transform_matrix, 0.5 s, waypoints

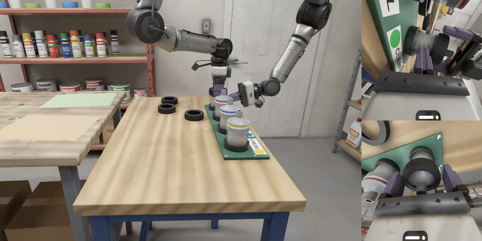R -106 -71 952, 1 0 -100, -99 11 -1, 87. L -104 -21 916, 1 -97 -26, 0 -26 97, 0. Base. Camera 870 -251 1210, -93 2 -37, 2 100 0
right matrix: -0.108 -0.994 0.005 -0.106 -0.994 0.108 -0.001 -0.071 0.000 -0.005 -1.000 0.952; gripper: 0.087
left matrix: 1.000 -0.003 0.005 -0.104 0.004 -0.259 -0.966 -0.021 0.004 0.966 -0.259 0.916; gripper: 0.000
base: 0.000 0.000 0.000

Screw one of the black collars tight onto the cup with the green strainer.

right matrix: 0.372 -0.928 0.004 -0.106 -0.928 -0.372 -0.002 -0.070 0.004 -0.003 -1.000 0.953; gripper: 0.068
left matrix: 1.000 -0.003 0.004 -0.104 0.004 -0.259 -0.966 -0.026 0.004 0.966 -0.259 0.914
